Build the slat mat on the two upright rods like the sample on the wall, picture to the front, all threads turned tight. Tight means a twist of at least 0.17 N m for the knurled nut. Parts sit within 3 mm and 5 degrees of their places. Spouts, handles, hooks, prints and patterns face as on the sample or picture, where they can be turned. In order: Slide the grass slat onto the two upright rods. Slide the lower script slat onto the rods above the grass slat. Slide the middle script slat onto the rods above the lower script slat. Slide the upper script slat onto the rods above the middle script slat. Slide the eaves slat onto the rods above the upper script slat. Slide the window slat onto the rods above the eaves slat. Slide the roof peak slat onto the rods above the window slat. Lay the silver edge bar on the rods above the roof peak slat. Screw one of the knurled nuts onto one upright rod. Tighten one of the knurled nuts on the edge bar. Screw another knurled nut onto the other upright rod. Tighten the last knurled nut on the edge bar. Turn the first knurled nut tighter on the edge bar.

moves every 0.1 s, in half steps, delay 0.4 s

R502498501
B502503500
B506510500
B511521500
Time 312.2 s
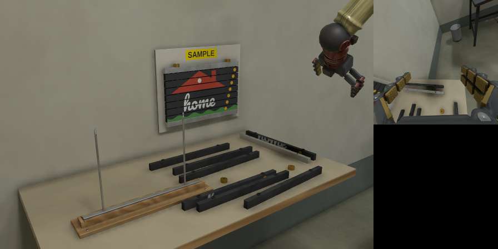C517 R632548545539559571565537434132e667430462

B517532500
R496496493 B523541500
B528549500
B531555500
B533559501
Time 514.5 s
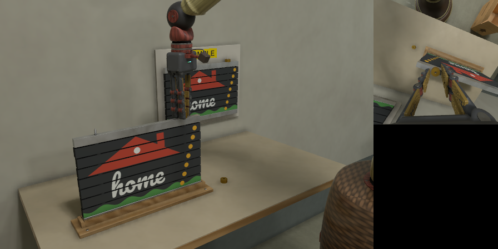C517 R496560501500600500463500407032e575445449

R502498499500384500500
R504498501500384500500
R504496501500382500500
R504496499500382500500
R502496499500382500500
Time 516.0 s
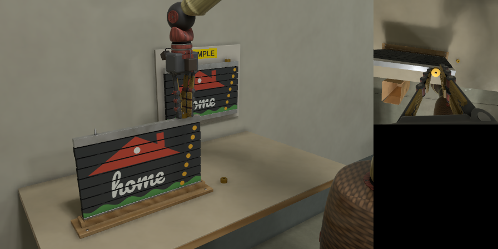C517 R496560502500600500572500569023e575445449

R502494501500572500500
R504494501500590500500
R504492501500590500500
R504492501500590500500
R504490501500586500500
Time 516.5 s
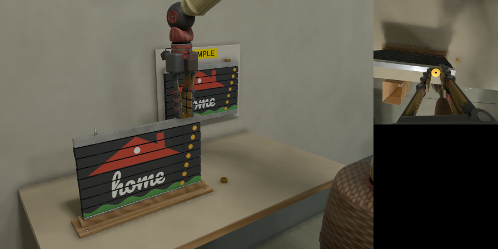C517 R496560502500600500582500557023e575445449

R504490501500556500500
hold
hold
hold
R502490501500544500500
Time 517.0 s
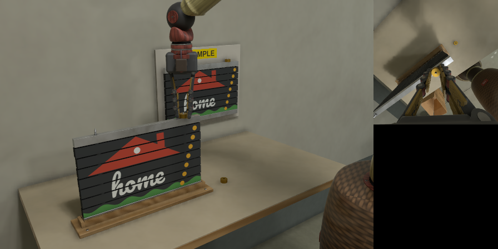C517 R496560502500600500599500484023e575445449

R502490501500588500500
R502492499500612500500
R504492499500612500500
R504494501501612502500
R502494499501612502500
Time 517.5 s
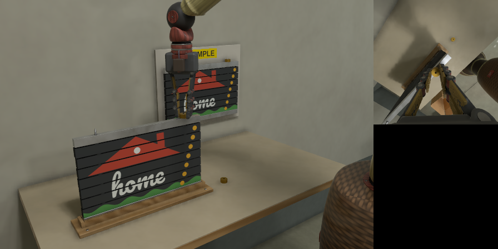C517 R496560502500600500596500471024e575445449

R502496499500612500500
R504496501498606501500
R502496499498570501500
hold
R504498499500506500500
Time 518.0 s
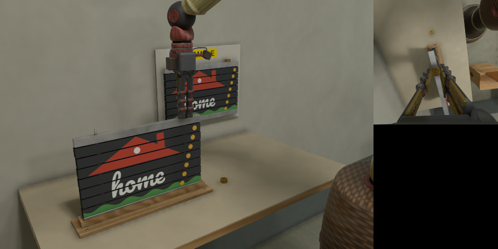C517 R496560502500600501520501402024e575445449

hold
hold
hold
hold
R502498499
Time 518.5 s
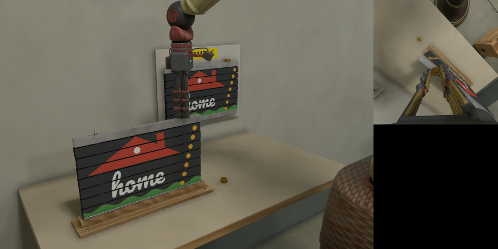C517 R496560502500600500480500402023e575445449

hold
hold
R502498499500500500510
R502498499500500500509
hold
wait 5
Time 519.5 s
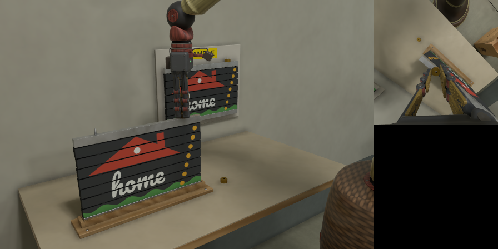C517 R496560502500600500479500402026e575445449

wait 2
R502498501500456500500
R502498501500410500500
R504496501500388500500
R504496499500388500500
R504496499500388500500
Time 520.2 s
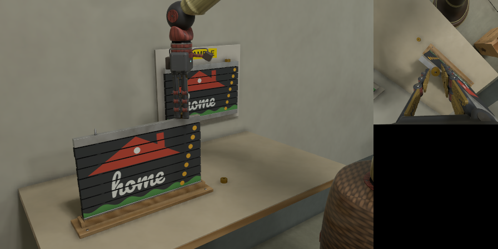C517 R496560501500600500481500402032e575445449

R502498499500388500500
R502498501500388500500
R502498501500388500468
R502496501500388500500
R504496499500396500500
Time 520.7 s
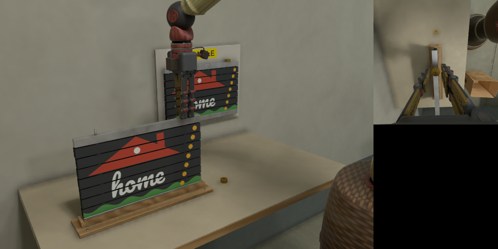C517 R496560501500600500563500423032e575445449

R504496499500432500500
hold
R502496501501496502500
hold
hold
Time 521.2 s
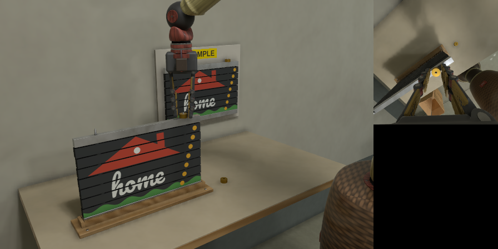C517 R496560502500600500599500516032e575445449

hold
hold
R502496499500500500500
hold
R502494501
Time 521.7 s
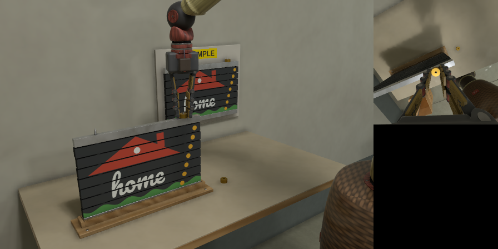C517 R496560502500600500598500521023e575445449

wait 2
R502496499500546500500
R504496499500594500500
R504496499500618500500
R501496498501620502500
R499496498501620502500
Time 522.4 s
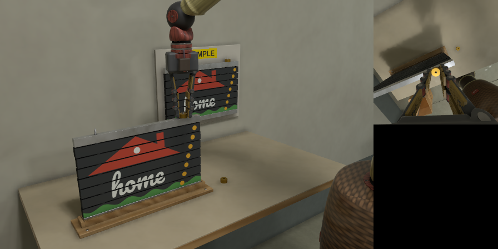C517 R496560502500600500599500511023e575445449

R502496499498620501500
R502494501499618502500
R502494499499612502500
R501494498500592500500
R502494499500568500500
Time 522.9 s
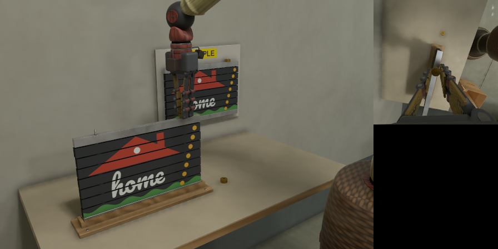C517 R496560502500600500560500420024e575445449

R502496499500548500500
R500496500499536502500
R502496499501526502500
R502496499500520500500
R502496499500516500500
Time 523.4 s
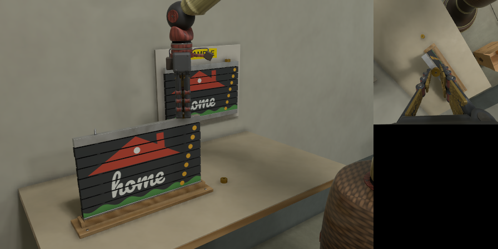C517 R496560502500600500492500400024e575445449

R502496499500514500500
R502496499501510502500
hold
hold
R502496499500500500511
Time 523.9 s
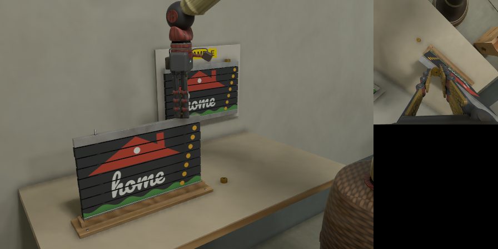C517 R496560502500600500475500403023e575445449

hold
hold
hold
hold
hold
hold
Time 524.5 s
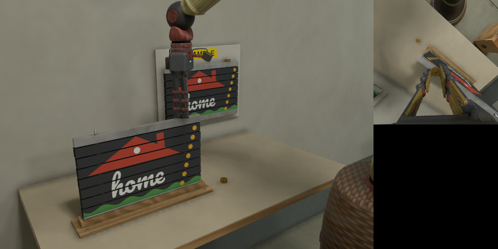C517 R496560502500600500473500404025e575445449

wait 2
R504486501
R504474501
R504458501
R507450502
R521446509498498501500
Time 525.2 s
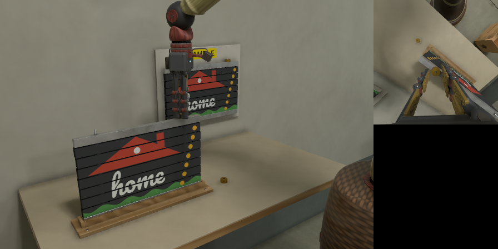C517 R496560502500600500473500404034e575445449

R542450517498494501506
R568464528500488500500
R585482536500482500500
R588512537500474500500
R579540536500470500500
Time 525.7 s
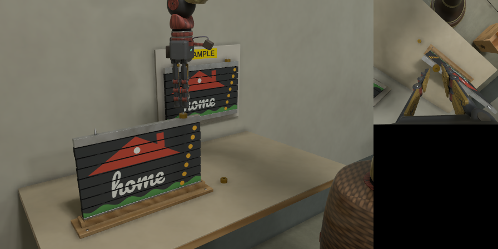C517 R498549503500600500474500403034e580441447

R568570533499466498500
R561588531501462498500
R551600527502460499500
R544602523502462499500
R533604520502462499500
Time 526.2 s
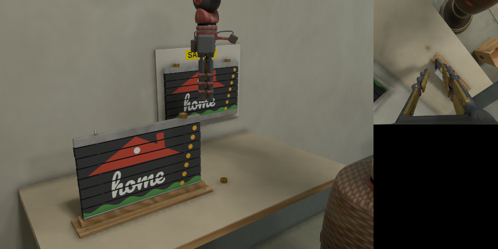C517 R518552511499600500494499400040e589439448

R521610517502460499500
R510612514500460500500
R503612512501462502500
R500606508502464501500
R504596505502466501500
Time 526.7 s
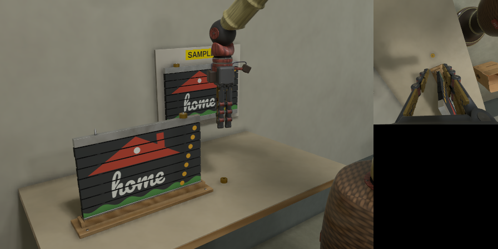C517 R529578518500600499529499404040e585447458

R504576505502470501500
R505560505501476502500
R505538505500484500500
R507522502500492500500
hold
